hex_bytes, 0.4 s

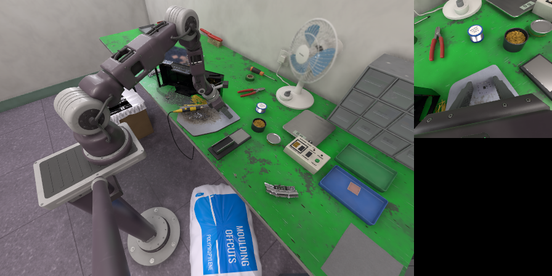R 109 605 662, 55 82 16, 27 0 -96, 55. Camera 631, 0 78 63, 100 0 0

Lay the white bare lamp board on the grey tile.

8647FF72C8008008007CF
